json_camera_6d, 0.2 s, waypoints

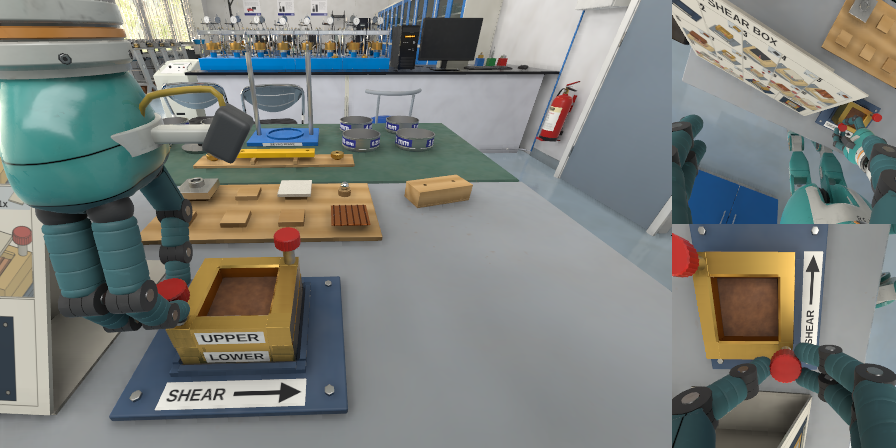R -128 49 218, 1 83 55, 8 55 -83, 18, tips 0 -18 145, 12 17 146, -12 16 145. L -353 -240 63, 0 84 55, 91 -23 35, 126, tips 0 75 145, 12 -74 147, -12 -74 147. Base. Head -25 33. Camera 258, 0 -84 -54
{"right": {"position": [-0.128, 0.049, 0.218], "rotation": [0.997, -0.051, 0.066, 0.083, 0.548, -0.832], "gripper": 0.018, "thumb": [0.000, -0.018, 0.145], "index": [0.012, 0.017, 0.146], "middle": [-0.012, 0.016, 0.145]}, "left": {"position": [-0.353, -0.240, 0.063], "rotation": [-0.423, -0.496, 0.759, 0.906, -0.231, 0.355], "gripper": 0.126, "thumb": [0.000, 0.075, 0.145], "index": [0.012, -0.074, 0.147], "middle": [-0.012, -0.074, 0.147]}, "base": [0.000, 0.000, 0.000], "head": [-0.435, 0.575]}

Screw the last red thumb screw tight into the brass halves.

{"right": {"position": [-0.127, 0.049, 0.218], "rotation": [0.920, 0.211, -0.329, -0.391, 0.506, -0.769], "gripper": 0.003, "thumb": [0.000, -0.011, 0.142], "index": [0.012, 0.008, 0.143], "middle": [-0.012, 0.012, 0.144]}, "left": {"position": [-0.353, -0.240, 0.063], "rotation": [-0.423, -0.495, 0.759, 0.906, -0.231, 0.355], "gripper": 0.126, "thumb": [0.000, 0.075, 0.145], "index": [0.012, -0.074, 0.147], "middle": [-0.012, -0.074, 0.147]}, "base": [0.000, 0.000, 0.000], "head": [-0.435, 0.575]}
